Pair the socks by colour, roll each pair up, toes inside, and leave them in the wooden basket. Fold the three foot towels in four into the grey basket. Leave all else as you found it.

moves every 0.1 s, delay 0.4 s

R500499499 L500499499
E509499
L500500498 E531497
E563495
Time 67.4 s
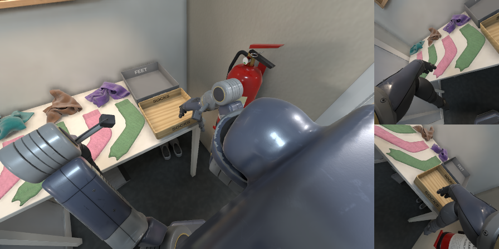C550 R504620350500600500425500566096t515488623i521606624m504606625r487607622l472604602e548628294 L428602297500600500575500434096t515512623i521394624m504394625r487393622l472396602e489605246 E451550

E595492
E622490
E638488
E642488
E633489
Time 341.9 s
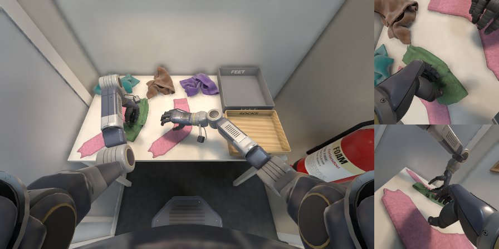C558 R477661345444582511420443517050t515514625i521579626m504579625r487580622l473582610e570621276 L427663354480586454465450421030t515476624i521430626m504431625r487430622l473428610e444618285 E500558

L495495487513500494500
L493496484513500494500
L492497481513500494500
L492498480512500495500
L492498480511500495500
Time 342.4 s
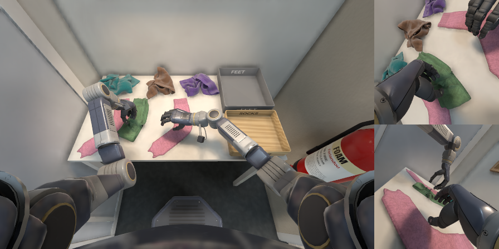C558 R477661346444582511420443517050t515514625i521579626m504579625r487580622l473582610e570621276 L427658353490597477461475411030t515476624i521430626m504431625r487430622l473428610e444624274 E500558

L493499483509500496500
L495499487507500497500
L497499492
hold
hold
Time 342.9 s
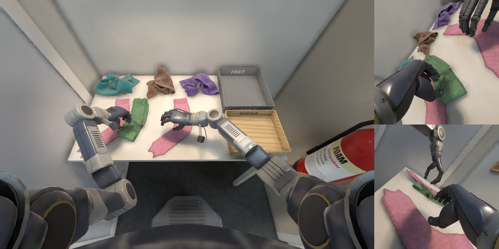C558 R477660346444582511420443517050t515514625i521579626m504579625r487580622l473582610e570621276 L423657345499600499459499409030t515476624i521430626m504431625r487430622l473428610e446630259 E500558

hold
hold
L501502496501500500500t500499500i500501500l500501500
L501505492501499499500
L501507489501499499500
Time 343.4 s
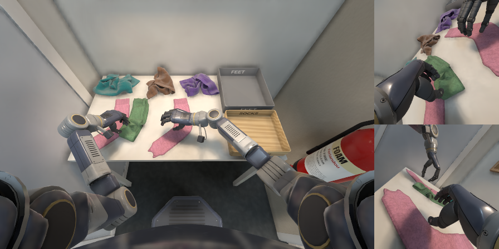C558 R477661346444582511420443517050t515514625i521579626m504579625r487580622l473582610e570621276 L421657341503600508460508409030t515476624i521430626m504431625r487430622l473428610e447631254 E500558

L501509488502499499500
L501512488503498499500
L501514490
L501514493502499500500
L501515497501499500500
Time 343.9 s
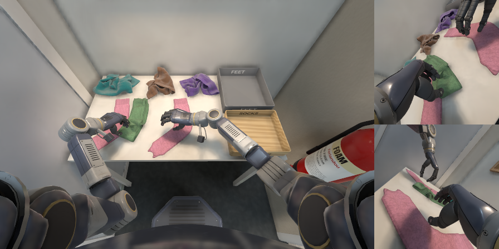C558 R477661346444582511420443517050t515514625i521579626m504579625r487580622l473582610e570621276 L422659339504600509460510409029t515475624i521431626m504431625r487430622l473429610e447631251 E500558

L501515499
L501514500
L501512500
L501509500
hold
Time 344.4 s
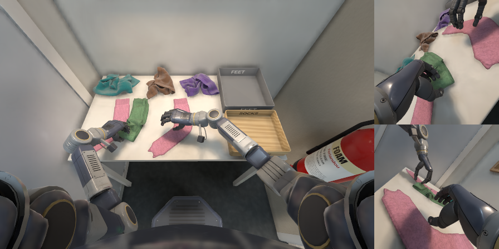C558 R477660346444582511420443517050t515514625i521579626m504579625r487580622l473582610e570621277 L422667335505599512463513408029t515475624i521431626m504431625r487430622l473429610e449632243 E500558

L500501499
hold
hold
Lt500496500i500505500m500504500r500504500l500504500
Lt500495500i500506500m500505500r500505500
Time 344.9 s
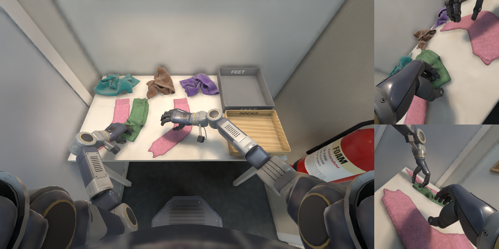C558 R477660346444582511420443517050t515514625i521579626m504579625r487580622l473582610e570621276 L422672335505599512463513408028t515475624i521432626m504431625r487430622l473429610e449632243 E500558

Li500507500m500505500r500505500l500505499
L500501499500500500500t500496500i500507499m500505500r500505500l500506499
Lt500496500i500507499m500505500r500505500l500505500
Lt500496500i500507499m500505500r500505500l500504500
L500501498t500496500m500505500r500505500l500504500
Lt500496500i500505500m500505500r500506500l500505500
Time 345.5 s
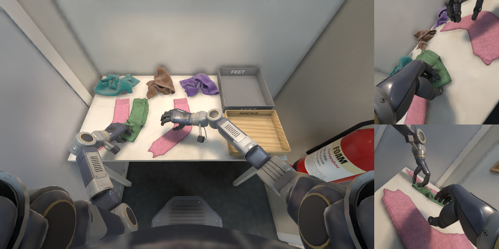C558 R477661346444582511420443517050t515514625i521579626m504579625r487580622l473582610e570621276 L422672335505599513463513408020t515471624i521436626m504435625r487435622l473433609e449632243 E500558

Lt500495500i500505500m500505500r500506500l500505500
Lt500495500i500506500m500505500r500506500l500505500
Lt500494500i500507499m500505500r500506500l500505500
Lt500494499i500508498m500506499r500506500l500505500
Lt500492499m500507499r501505499l500505500
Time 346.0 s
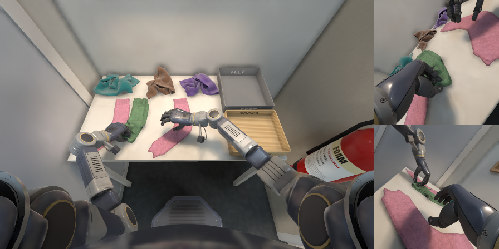C558 R477661346444582511420443517050t515514625i521579626m504579625r487580622l473582610e570621277 L422672336505599513463514408008t515466625i521444626m504442625r487442622l472441609e449632243 E500558

Lt500493498i499504499m500502499
Lt500487496i498507497m500503498
Lt501481494i498510496m500505497r500501500l501501500
Lt502479493i499511496
hold
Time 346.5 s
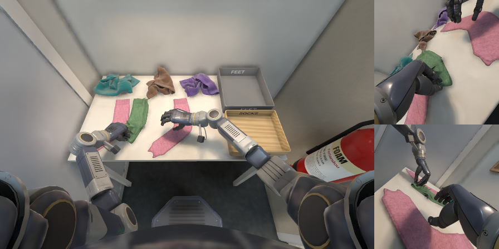C558 R477661346444582511420443517050t515514625i521579626m504579625r487580622l473582610e570621277 L422672336505599513463514408001t515464626i522449626m504447626r487452622l472449609e449632243 E500558

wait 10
L500499499499500500500
L500496499498500500500
L501492501498500501500
L501489502497500501500m501505498
L502487503497500501500
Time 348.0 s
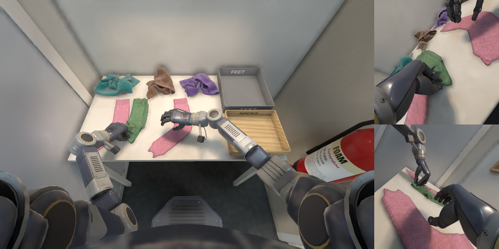C558 R477660346444582511420443517050t515514625i521579626m504579625r487580622l473582610e570621277 L422672336505599513463514408000t515463626i522449626m503447626r488453622l473451609e449632243 E500558

L502486504497500502500
L503486505495500502500
L503487506494500502500
L503488506493500503500
L504488507492500504500
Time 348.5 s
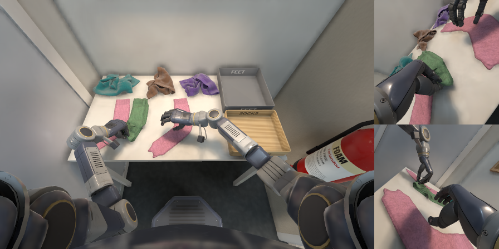C558 R477660346444582511420443517050t515514625i521579626m504579625r487580622l473582610e570621276 L423667337503600508463508408000t515463626i522449626m504448626r488453622l473451609e448632245 E500558

L504488508492500503500
L503490507493500503500
L503492506494500503500
L503494504496500502500
L502496502
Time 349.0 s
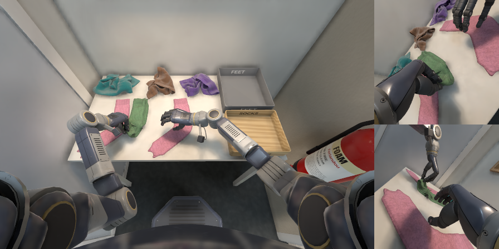C558 R477660346444582511420443517050t515514625i521579626m504579625r487580622l473582610e570621276 L424660340498600495463494407000t515463626i522449626m504448626r488453622l473451609e447631254 E500558

hold
hold
L500500499
hold
hold
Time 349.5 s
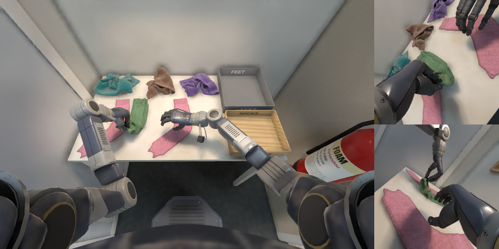C558 R477660346444582511420443517050t515514625i521579626m504579625r487580622l473582610e570621276 L425657342494599487463486408000t515463626i522449626m504448626r488453622l473451609e446629261 E500558

hold
L501496500498499501500
L501493501495499502500
L502490503493499503500
L503489504491498504500
L503489506489498504500
L504490507488498504500
L504491509488498504500
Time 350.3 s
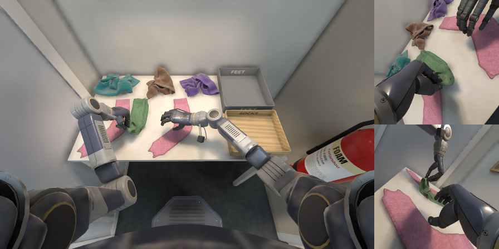C558 R477660346444582511420443517050t515514625i521579626m504579625r487580622l473582610e570621276 L425656343493598483464482408000t515463626i522449626m504448626r488453622l473451609e446628264 E500558

L504493510488498505500
L505495510489498505500
L505496510490499504500
L504497508492499502500
L503498506494499502500
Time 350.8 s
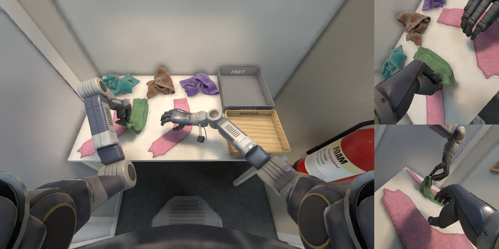C558 R477661346444582511420443517050t515514625i521579626m504579625r487580622l473582610e570621276 L426651346487592463469461413000t515463626i522449626m504448626r488453622l473451609e445623277 E500558

L502499503
hold
hold
hold
hold
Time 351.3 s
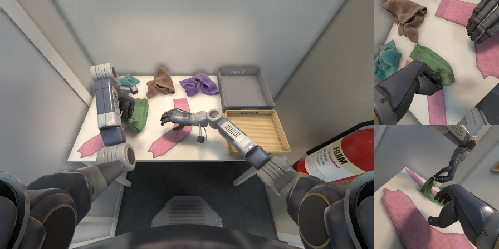C558 R477661345444582511420443517050t515514625i521579626m504579625r487580622l473582610e570621276 L428649350483583447475444421000t515463626i522449626m504448626r488453622l473451609e444616287 E500558

hold
hold
L500500501499499500500
L500501503498498500500
L500502505498498501500
L500502506498497501500
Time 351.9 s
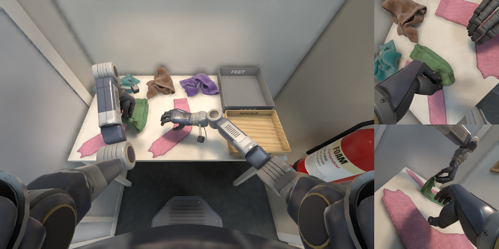C558 R477661345444582511420443517050t515514625i521579626m504579625r487580622l473582610e570621276 L428649351482583447475444421000t515463626i522449626m504448626r488453622l473451609e444616288 E500558

L500503507497496501500
L500504508496496501500
L500505507497497501500
L500505506498497501500
L499505506498496501500
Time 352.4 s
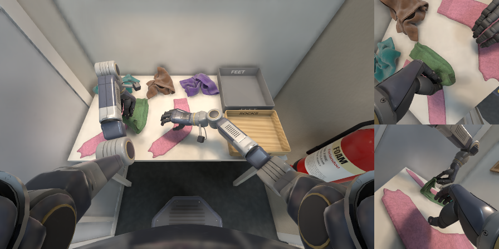C558 R477661346444582511420443517050t515514625i521579626m504579625r487580622l473582610e570621276 L428650353484580443479440423000t515463626i522449626m504448626r488453622l473451609e444613291 E500558

L499506506497496501500
L499507505498497501500
L500507504498498500500
L500505502499498500500
L500503501499498501500
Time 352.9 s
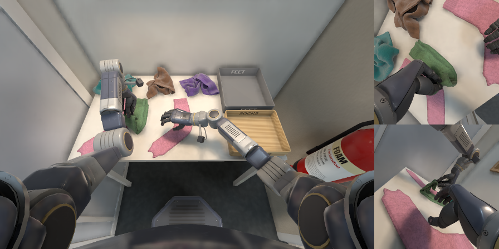C558 R477660345444582511420443517050t515514625i521579626m504579625r487580622l473582610e570621276 L428653357487577437484436425000t515463626i522449626m504448626r488453622l473451609e443608296 E500558

L500502500
hold
hold
hold
hold
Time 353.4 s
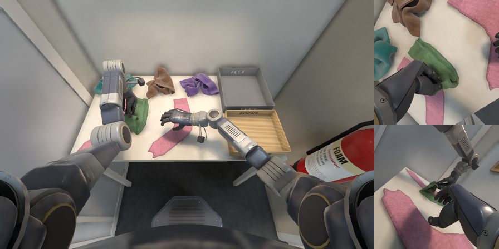C558 R477661345444582511420443517050t515514625i521579626m504579625r487580622l473582610e570621276 L428656360489574433489432427000t515463626i522449626m504448626r488453622l473451609e442604299 E500558

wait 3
L500500497
L500501496
L500502495
L499502493499501500500
L499502492
L499503492499501500500
L499504492
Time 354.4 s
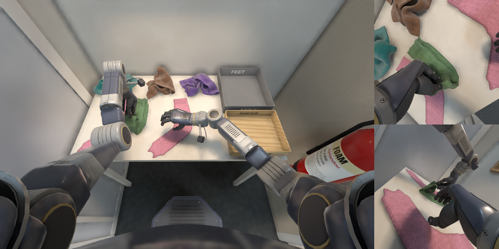C558 R477661345444582511420443517050t515514625i521579626m504579625r487580622l473582610e570621276 L428657359489574433489433427000t515463626i522449626m504448626r488453622l473451609e442605299 E500558

L499503492499501500500
L499503492
L499504492
L499504493499501500500
L499503494
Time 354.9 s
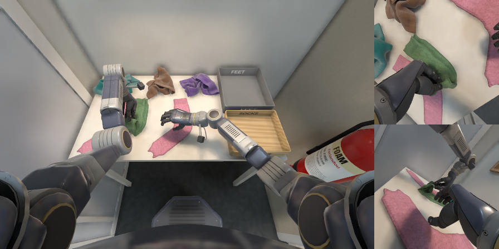C558 R477660345444582511420443517050t515514625i521579626m504579625r487580622l473582610e570621276 L427659356488573433488431428000t515463626i522449626m504448626r488453622l473451609e442607297 E500558

L499502494
L500501495
hold
hold
hold
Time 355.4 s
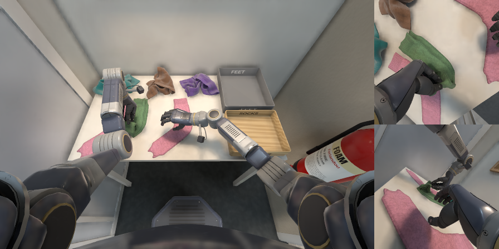C558 R477660345444582511420443517050t515514625i521579626m504579625r487580622l473582610e570621276 L426661352487572432487430429000t515463626i522449626m504448626r488453622l473451609e442610294 E500558

L500498499
L500496499
L500494498499500501500
L500493497
L500493496
L500494496499500500500
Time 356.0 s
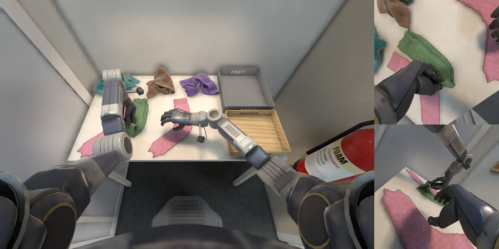C558 R477661345444582511420443517050t515514625i521579626m504579625r487580622l473582610e570621276 L426661351487572432487430429000t515463626i522449626m504448626r488453622l473451609e442611293 E500558

L500494495
L499494495499500500500
L499495494
L500496494499500500500
L500497495
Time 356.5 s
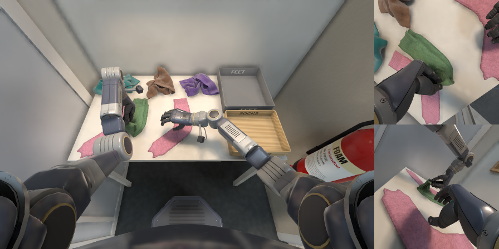C558 R477660345444582511420443517050t515514625i521579626m504579625r487580622l473582610e570621276 L426658350487570430487429431000t515463626i522449626m504448626r488453622l473451609e442611294 E500558

L500497496499500500500
hold
L500499498
hold
hold
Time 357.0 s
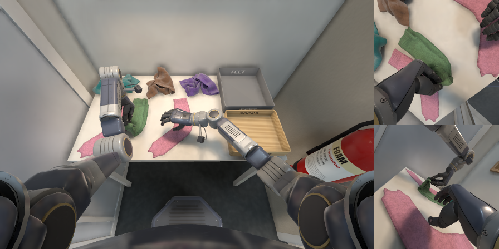C558 R477660345444582511420443517050t515514625i521579626m504579625r487580622l473582610e570621276 L426656348487570429487428432000t515463626i522449626m504448626r488453622l473451609e442612293 E500558

L500500497503501500500
L499500494506502499500e505509490
L498500491509503498500
L497500489512503497500
L496502488513503496500
L496503487514503496500
L496504487514504496500
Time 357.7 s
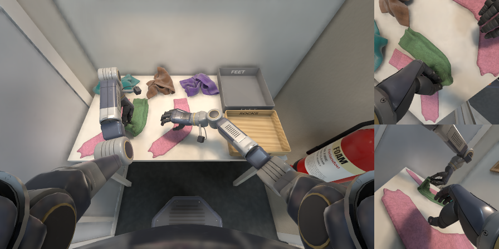C558 R477661345444582511420443517050t515514625i521579626m504579625r487580622l473582610e570621276 L425656347486571431486430430000t515463626i522449626m504448626r488453622l473451609e443614290 E500558

L496504487515504496500
L496505487515503496500
L496506486514503496500
L496507486514503495500
L496508486514503495500
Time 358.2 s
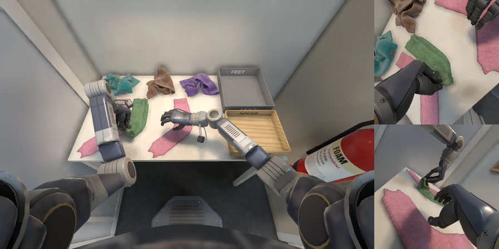C558 R477661346444582511420443517050t515514625i521579626m504579625r487580622l473582610e570621276 L423658341488588454476452416000t515463626i522449626m504448626r488453622l473451609e445624275 E500558

L495509486514503495500
L495510486514503495500
L496510487514502495500
L496510488513502495500
L496509490510502496500
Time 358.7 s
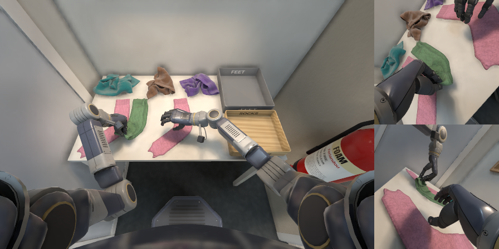C558 R477661346444582511420443517050t515514625i521579626m504579625r487580622l473582610e570621276 L421662335493598480468479408000t515463626i522449626m504448626r488453622l473451609e446630258 E500558

L498507493507501497500
L499503496
hold
hold
hold
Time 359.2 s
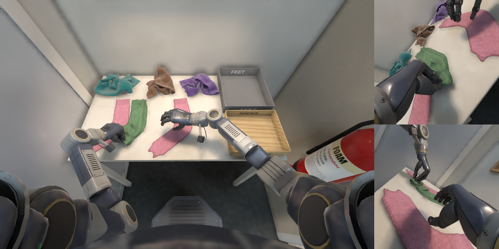C558 R477661346444582511420443517050t515514625i521579626m504579625r487580622l473582610e570621276 L419668331501600503464503407000t515463626i522449626m504448626r488453622l473451609e449632244 E500558

Lt502481493
L500498499t501488495i499505498m500500498r499495500l499496500
Lt500499498i499493501m500493499r500494499l498489501
L500498499t500506499i499489500m500490500r500489500l499487500
L501498499t501507499i500486500m500490500r500487500l500490500
L501498499i500488499m500495500r500491501l501494499
Lt500503500i500495499r500494500l501496500
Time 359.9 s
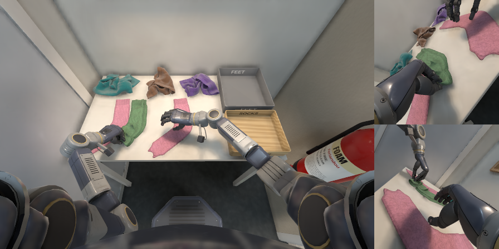C558 R477661346444582511420443517050t515514625i521579626m504579625r487580622l473582610e570621276 L419669330503600507463508407000t515463625i522449626m504447626r487452621l473450609e449632242 E500558

L500499499i500500499r500498500
Li500502500
hold
L501498499t500505500i500495500m500495500r500495500l500495500
L501494501499500501500t500506500i500494500m500494500r500494500l500494500
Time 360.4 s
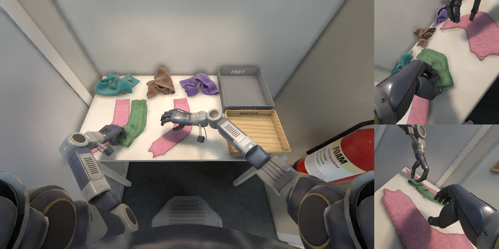C558 R477661346444582511420443517050t515514625i521579626m504579625r487580622l473582610e570621276 L419668330503600507463508407019t515470624i521435625m504437625r487437621l472435609e449632242 E500558

L502489503498500501500
L503483507497500501500
L504481509495500502500
L505484512493500503500
L506490515491499504500
L507494518490498504500
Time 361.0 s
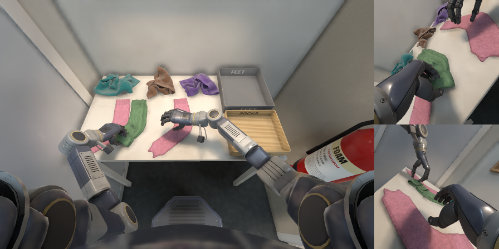C558 R477661346444582511420443517050t515514625i521579626m504579625r487580622l473582610e570621276 L419666330502600506463506407029t515475624i521431625m504431625r487431621l472429609e449632244 E500558

L508496520489498504500
L509497523488498504500
L510498525488498504500
L511498525489498505500
L510498523490498504500
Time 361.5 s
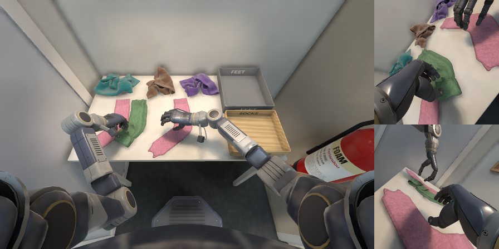C558 R477661346444582511420443517050t515514625i521579626m504579625r487580622l473582610e570621276 L421659336497600493464493407030t515476624i521431625m504431625r487430621l472429609e446630256 E500558

L508499519492498503500
L506499514495499503500
L504499507498500502500
hold
L500499499500500500500
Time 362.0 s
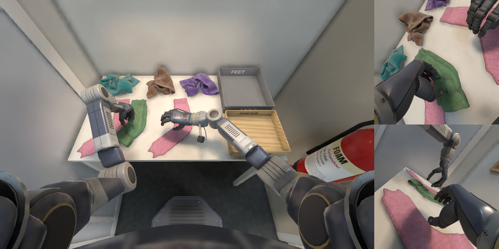C558 R477661346444582511420443517050t515514625i521579626m504579625r487580622l473582610e570621276 L426658349490595471469469410030t515476624i521431625m504431625r487430621l472429609e445624275 E500558

hold
hold
L500502498502501499500t500502500i500498500m500498500r500498500l500497500
L500505497505503498500
L499508496508505497500l500498500
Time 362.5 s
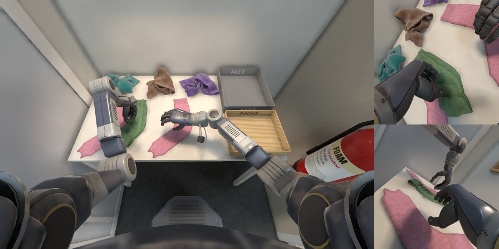C558 R477661346444582511420443517050t515514625i521579626m504579625r487580622l473582610e570621276 L428658354488592464472462412030t515476624i521431625m504431625r487430621l472429609e445621280 E500558

L498510496509506496500
L498512495510507496500
L498514495510507496500
L498515496508504496500
L498514496506502497500
